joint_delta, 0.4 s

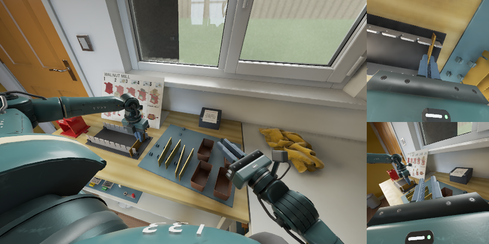R joints 29 29 -58 123 -163 21 -155, 409 80 1006, 49 87 -1, 87 -49 -1, 16. L joints 68 82 -86 98 -95 73 29, 390 469 843, 1 0 -100, 22 -98 0, 4. Torso joints 387. Base. Head 31 39. Camera 103 44 1326, 67 40 -63, 51 -86 0

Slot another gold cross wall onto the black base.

L499501499501499497500510 E499500
